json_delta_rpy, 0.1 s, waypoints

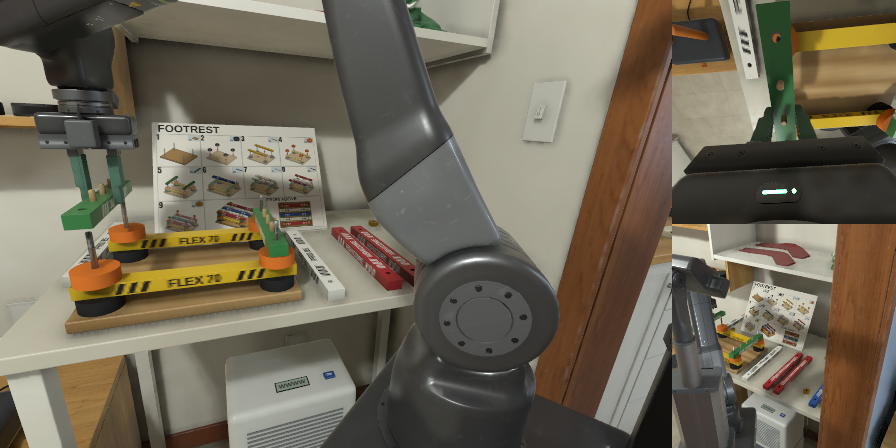R 586 128 161, 0 -1 -100, -57 -82 1, 29. Base. Camera 12 324 286, 54 -79 -30, -82 -58 4

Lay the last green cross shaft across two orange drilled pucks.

{"arm": {"position": {"x": 0.2, "y": -0.9, "z": -13.1}, "rotation": {"roll": 0.3, "pitch": 0.4, "yaw": -0.5}, "grip": 0.01}, "base": {"forward": 0.2, "left": -0.7, "turn_left": 0.0}}
